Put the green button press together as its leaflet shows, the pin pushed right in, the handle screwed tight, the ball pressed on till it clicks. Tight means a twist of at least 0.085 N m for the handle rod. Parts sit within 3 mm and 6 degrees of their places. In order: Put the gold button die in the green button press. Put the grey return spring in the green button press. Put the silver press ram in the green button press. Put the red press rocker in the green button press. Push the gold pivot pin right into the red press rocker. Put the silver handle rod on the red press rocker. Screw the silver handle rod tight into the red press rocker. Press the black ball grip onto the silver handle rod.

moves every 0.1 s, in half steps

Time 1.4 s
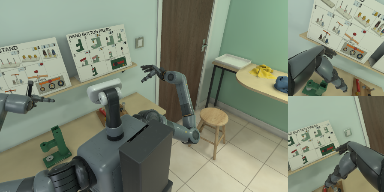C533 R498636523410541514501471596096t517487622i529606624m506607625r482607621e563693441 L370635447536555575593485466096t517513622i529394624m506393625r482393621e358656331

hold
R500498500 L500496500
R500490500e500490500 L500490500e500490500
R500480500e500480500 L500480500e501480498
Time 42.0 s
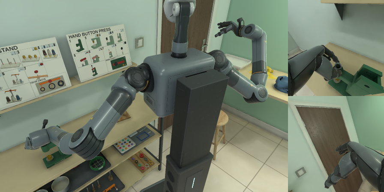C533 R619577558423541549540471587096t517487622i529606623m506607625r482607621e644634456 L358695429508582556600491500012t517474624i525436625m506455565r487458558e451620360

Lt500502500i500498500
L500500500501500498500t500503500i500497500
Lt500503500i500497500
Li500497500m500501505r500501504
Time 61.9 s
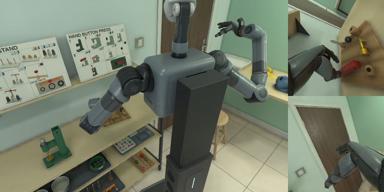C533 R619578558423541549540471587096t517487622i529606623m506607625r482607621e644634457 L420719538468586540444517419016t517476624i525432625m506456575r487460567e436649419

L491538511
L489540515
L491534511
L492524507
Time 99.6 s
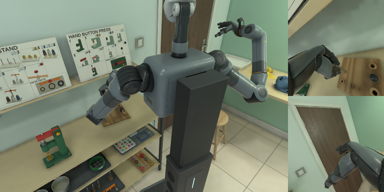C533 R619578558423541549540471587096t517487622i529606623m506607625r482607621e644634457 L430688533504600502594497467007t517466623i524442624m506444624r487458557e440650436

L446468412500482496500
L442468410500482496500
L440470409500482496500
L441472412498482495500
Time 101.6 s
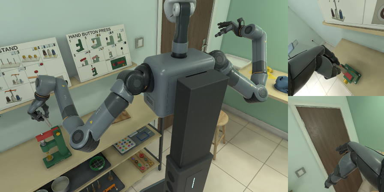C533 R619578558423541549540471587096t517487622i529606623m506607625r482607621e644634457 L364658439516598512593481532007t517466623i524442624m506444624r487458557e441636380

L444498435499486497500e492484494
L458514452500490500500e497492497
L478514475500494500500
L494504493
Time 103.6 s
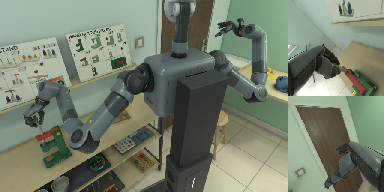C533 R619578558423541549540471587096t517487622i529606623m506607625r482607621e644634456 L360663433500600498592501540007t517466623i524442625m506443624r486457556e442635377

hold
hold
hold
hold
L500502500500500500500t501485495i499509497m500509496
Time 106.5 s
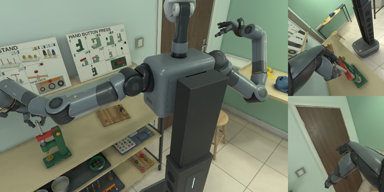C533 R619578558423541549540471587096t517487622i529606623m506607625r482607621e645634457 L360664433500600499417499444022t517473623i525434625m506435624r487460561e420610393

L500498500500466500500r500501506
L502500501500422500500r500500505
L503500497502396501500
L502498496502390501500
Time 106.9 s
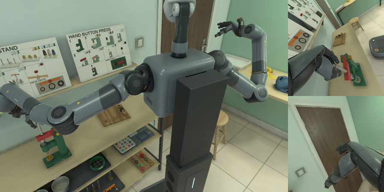C533 R619578558423541549540471587096t517487622i529606623m506607625r482607621e645634457 L360664433499600498463498407021t517472623i525434625m506434624r487460566e427612381

L501496498502388501500
L500498500502388501500
L501498503502390501500
L500498504502396501500e559516457
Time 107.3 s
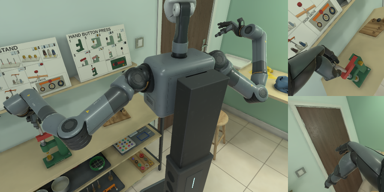C533 R619578558423541549540471587096t517487622i529606623m506607625r482607621e645634457 L360664432501600497542497409021t517472623i525434625m506434624r487460566e441613364

L500498504504400502500e554556483
L500500504503398503500e542566499
L500500504501396503500
L500500504499394502500
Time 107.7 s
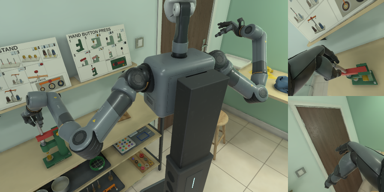C533 R619577558423541549540471587096t517487622i529606623m506607625r482607621e644634457 L360664433501600499594499465021t517472623i525434625m506434624r487460566e449624363

L498500504499390502500t500496500i500505499m500504500
L497498503499388502500i499506499
L497500501499388502500t500496500i500505500m500504500
L497500501499388502500t500496500i500504500m500504500e445530583
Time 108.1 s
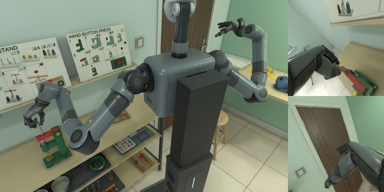C533 R619578558423541549540471587096t517487622i529606623m506607625r482607621e644634457 L360664433500600500589500546013t517468623i525439624m506438624r487460566e443632375

L497498501499404502500i500504500m500504500
L500496500497448501500t500501500i500503500m500504500
R500500500 L501498498498484499500i500499500m500505500
Lt501493498i500502499m500502499
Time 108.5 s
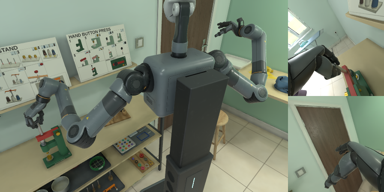C533 R619578558423541549540471587096t517487622i529606623m506607625r482607621e644634457 L360663433499600499569501572011t516469624i525441625m506442625r487460566e437636385

Lt502485496i500506498m500504497r500500497
L500498500500518500500t502484495
R500500500 L499500502500560500500t501486496i499507498m500505498r500500497e525478445
L501498498500594500500i499508497m500506498r500500497
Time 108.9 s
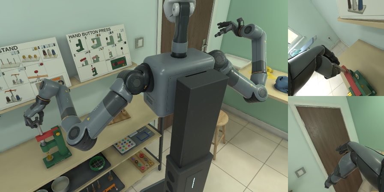C533 R619578558423541549540471587096t517487622i529606623m506607625r482607621e644634457 L360664433500600499587501549007t517465623i525441625m506442624r487460563e439634380

R502498496 L504498495500608500500t501485495i499509496m500506497r500500497
L503498497500612500500t501483494i499510496m500507496r500500497e549466430
R500500500 L501498503500612500500t501482494r500500497
L500498504502610501500m500507497
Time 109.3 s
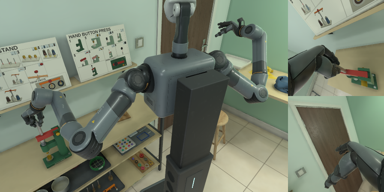C533 R619577558423541549540471587096t517487622i529606623m506607625r482607621e645634457 L360664433501600498595499469007t517465623i525441624m506442624r487460560e448626365

L499498502502606501500r500499497
L501498498502602501500
L499498497502600501500
R500500500 L498498499502602501500r500499499
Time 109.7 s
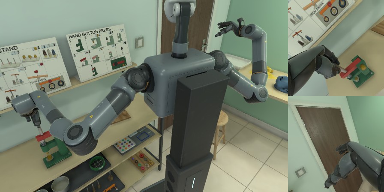C533 R619577558423541549540471587096t517487622i529606623m506607625r482607621e645634457 L360664432500600498547498412007t517464623i525441624m506442624r487459557e446618363

L497498501500606500500
L499498502500610500500
L499498502501612498500
L501498503501612498500
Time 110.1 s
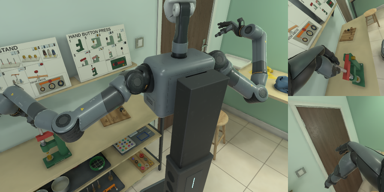C533 R619577558423541549540471587096t517487622i529606623m506607625r482607621e645634457 L360664432499600499468498405007t517465623i525441624m506442624r487458557e432615375

L501498503500610500500
L501498503498606499500t501486495i499508497m500506497r500499500
L501498503498572499500t500495498i500503499m500502499e461480566
L504498502498532499500t500501500i500499500m500499500r500501500
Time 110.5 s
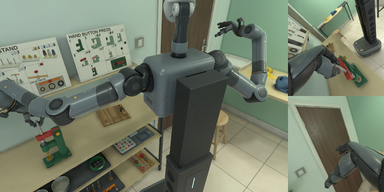C533 R619577558423541549540471587096t517487622i529606623m506607625r482607621e644634457 L360664433499600499418499442008t516466623i525441624m506442624r486457557e420611392

L504498500i500498500m500498500r500501500
Lt500501500i500498500m500497500
Lt500501500i500497500m500497500
Lt500504499i500495500m500495500r500500501
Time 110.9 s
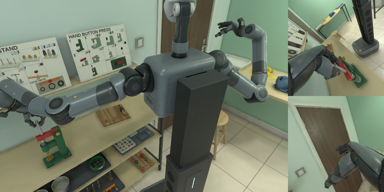C533 R619577558423541549540471587096t517487622i529606623m506607625r482607621e644634456 L360664433499600499417498444014t516469624i525439624m506439624r487458557e420610393

Lr500501505
R499500502 L501500498t500503500
L501500498500478500500m500498501r500501505
L500500500500436500500r500501505e529494441
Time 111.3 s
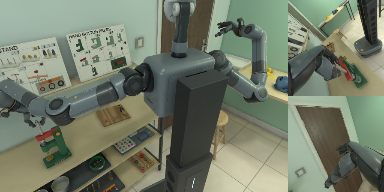C533 R619578558423541549540471587096t517487622i529606623m506607625r482607621e644634457 L360664433499600498426498433021t516472623i525435624m506435624r487459562e420611392

L501500498503402499500r500500505
L502498496503390499500
L502498496502388501500i500499501r500500502
L500498500502388501500
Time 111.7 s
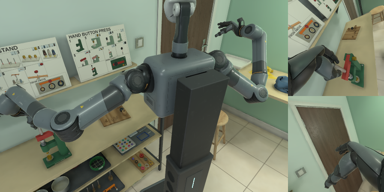C533 R619577558423541549540471587096t517487622i529606623m506607625r482607621e645634457 L360664432500600498497498400022t516472624i525434625m506434625r487460567e433611372

R501502503 L499498502502390501500
L500498504502394501500e562516451
R500500500 L501498503502398501500e557566480
L501498503501396503500e549588503
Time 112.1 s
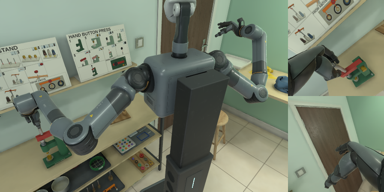C533 R619577558423541549540471587096t517487622i529606623m506607625r482607621e645634457 L360664432501600498569498428022t516472624i525434625m506434625r487460567e446617362

L500500504501394503500t501496500i500505500m500504500
L498500505501392503500t501495500i499507500m500506500
L498500504499390502500t500495500
L499500502499388502500t500496500i500502499m500506499
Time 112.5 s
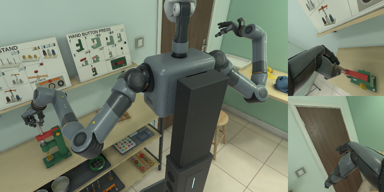C533 R619578558423541549540471587096t517487622i529606624m506607625r482607621e644634456 L360663433500600499600500501012t517468624i525440625m506439625r487460567e448629367

L497500501499388502500t500496500m500506499
L497500501498386499500t500498500m500501500
L499498502498398499500t501494498i499506499m500502499r500500499
L499498502497440501500t502486495i499511497m500504497r500500497
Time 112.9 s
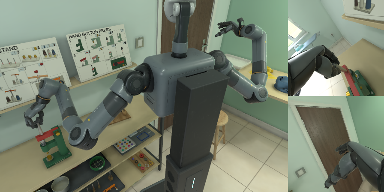C533 R619578558423541549540471587096t517487622i529606623m506607625r482607621e644634456 L360663433499600500572500569009t516466623i525440625m506442625r487460566e439637384

R500500500 L501498498497488501500t503481493i499513496m500508496
L502500496498546499500t503485495i499510497m500506497r500500497e516480455
L502500496498590499500t503489496i499509497m500504498r500500497
L503500497500608500500t502488496r500500497
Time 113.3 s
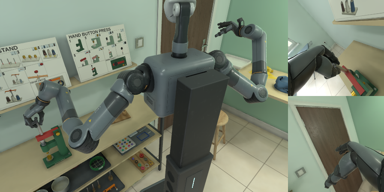C533 R619578558423541549540471587096t517487622i529606623m506607625r482607621e644634457 L360663433500600499594501535007t517465623i525441625m506443624r487460562e441634377

L501500498500612500500t502485495i499510496m500504498r500500497
R499500502 L501500503500612500500t502483494i499511496m500505498r500500497e538460440
L501500503500610500500i499512496
L500500500502608501500r500499497
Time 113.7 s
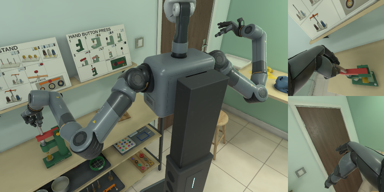C533 R619577558423541549540471587096t517487622i529606623m506607625r482607621e644634457 L360664433500600498589499454007t516465623i525441625m506443624r487460559e449626364

L500500500502604501500t503483494
L500500500500600500500
L500500500500600500500r500499499
L499500502500604500500
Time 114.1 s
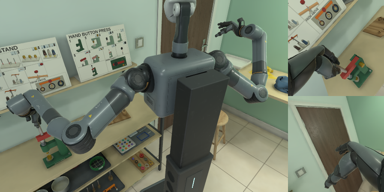C533 R619577558423541549540471587096t517487622i529606623m506607625r482607621e644634457 L360664432499600498533498406007t516465623i525441625m506443624r487458557e444618365

L499500502500608500500
L501500503500610500500
L501500503500612500500
L501500503498612499500
